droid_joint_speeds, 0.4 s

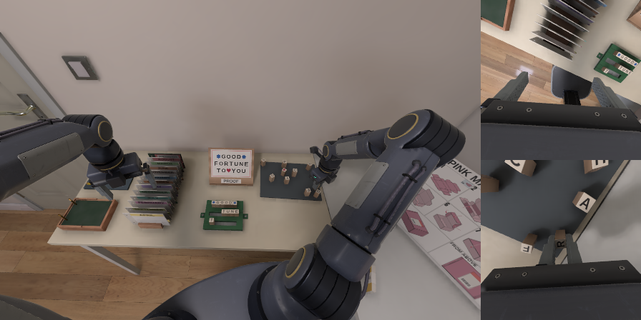R joints 52 39 13 94 -38 39 -25, 385 -502 40, 0 0 -100, 18 -98 0, 16. L joints -23 22 -11 98 -17 66 20, 445 165 276, 0 0 -100, 0 -100 0, 110. Torso joints 526. Base. Camera 45 -27 776, 61 -22 -76, -34 -94 0

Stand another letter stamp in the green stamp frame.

[0.05, -0.02, 0.07, 0.00, -0.04, 0.04, 0.02, 1.00, 0.00, 0.00, 0.00, 0.01, 0.00, -0.01, 0.00, 0.00, 0.002, 0.000, 0.000, 0.000]
